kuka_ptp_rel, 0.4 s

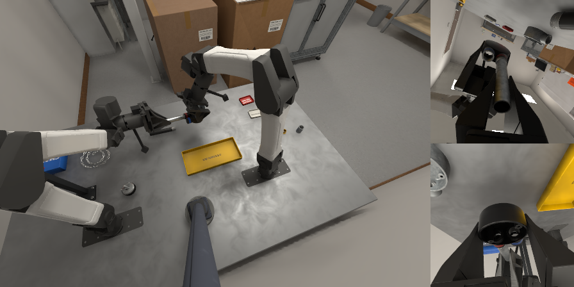R joints 26 15 94 63 60 -73, 364 -99 97, -11 51 -85, -98 -18 1, 64. L joints 23 3 140 -34 35 -1, 355 26 113, 18 -97 -19, 94 23 -24, 19. Camera -96 -22 630, 48 -17 -86, -33 -94 0

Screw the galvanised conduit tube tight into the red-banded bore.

R: PTP_REL {A1 0.00, A2 0.00, A3 0.00, A4 0.00, A5 -0.32, A6 0.00}
R: GRIP(54.4)
L: PTP_REL {A1 3.66, A2 -5.03, A3 7.22, A4 -3.87, A5 3.67, A6 -47.58}
L: GRIP(9.2)
